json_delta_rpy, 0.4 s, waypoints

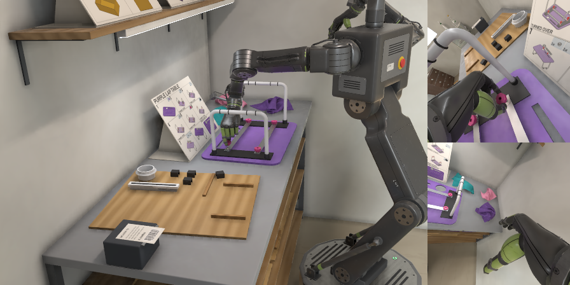R 353 -345 410, -1 0 -100, 100 -1 -1, 96, tips 15 -12 123, 21 106 124, 4 106 125, -13 107 122, -28 104 102. L 486 304 59, 0 0 -100, 45 -89 0, 13, tips 15 -28 124, 15 -65 125, 7 -45 62, -10 -43 56, -22 -42 51. Base. Camera -748 1549 742, 68 -64 -36, -70 -71 -5

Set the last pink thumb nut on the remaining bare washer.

{"right": {"position": {"x": 0.2, "y": -0.1, "z": -0.1}, "thumb": {"thumb_x": -0.1, "thumb_y": 0.1, "thumb_z": 0.0}, "index": {"index_x": 0.0, "index_y": -0.1, "index_z": 0.0}, "ring": {"ring_x": 0.0, "ring_y": -0.1, "ring_z": 0.0}}, "left": {"position": {"x": -0.4, "y": 0.4, "z": -8.5}, "grip": 0.00, "thumb": {"thumb_x": 0.4, "thumb_y": -11.6, "thumb_z": -2.9}, "index": {"index_x": 1.7, "index_y": 11.8, "index_z": -3.0}, "middle": {"middle_x": 0.0, "middle_y": 0.0, "middle_z": -0.1}, "ring": {"ring_x": -0.5, "ring_y": 0.4, "ring_z": 0.5}, "little": {"little_x": 0.4, "little_y": 0.0, "little_z": 0.0}}}
